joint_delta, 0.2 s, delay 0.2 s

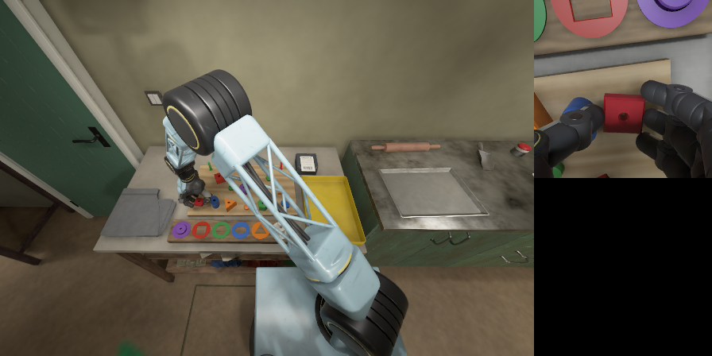R joints -49 48 -1 95 3 36 -33, 537 533 97, 0 1 -100, 18 98 2, 38, tips 0 -31 175, 30 26 177, 0 30 178, -30 26 178. Torso joints 629. Base. Camera 16 204 924, 62 0 -78, 0 -100 0

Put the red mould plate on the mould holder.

R454456511613489437484485t500503499i500500500m500495499r500500500 B500500500
